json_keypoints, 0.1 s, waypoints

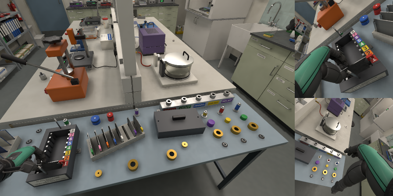R 428 -415 548, 0 0 -100, 100 0 0, 96, tips 15 -12 123, 21 106 124, 4 106 125, -13 107 122, -28 104 102. L 343 409 92, 8 -3 -100, -98 -18 -8, 7, tips 14 -36 124, 24 -59 125, 6 -58 125, -10 -41 60, -22 -39 54. Base. Head -2 41. Camera 85 -3 648, 75 -3 -66, -4 -100 0
{"right": {"points": [428.0, -414.9, 667.7, 370.0, -414.9, 547.7, 486.0, -414.8, 547.7], "thumb": [15.0, -12.0, 123.1], "index": [21.1, 105.6, 124.2], "middle": [4.0, 106.3, 125.3], "ring": [-12.5, 106.7, 121.6], "little": [-28.1, 104.4, 102.2]}, "left": {"points": [332.8, 412.4, 211.2, 329.5, 406.4, 90.6, 356.0, 411.2, 92.7], "thumb": [14.5, -36.1, 123.9], "index": [23.8, -58.7, 125.4], "middle": [5.6, -57.6, 124.5], "ring": [-10.1, -40.6, 59.8], "little": [-21.5, -39.1, 54.3]}, "base": [0.0, 0.0, 0.000], "head": [-0.037, 0.716]}

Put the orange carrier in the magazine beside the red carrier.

{"right": {"points": [428.3, -415.0, 667.5, 370.2, -415.0, 547.6, 486.2, -414.9, 547.5]}, "left": {"points": [332.1, 412.4, 221.8, 328.8, 406.4, 101.2, 355.4, 411.2, 103.3], "thumb": [15.4, -35.1, 123.9], "index": [23.7, -58.9, 125.4], "middle": [6.4, -58.4, 125.5], "ring": [-10.4, -40.3, 64.0], "little": [-22.0, -40.3, 56.5]}, "base": [0.1, -0.2, 0.000]}
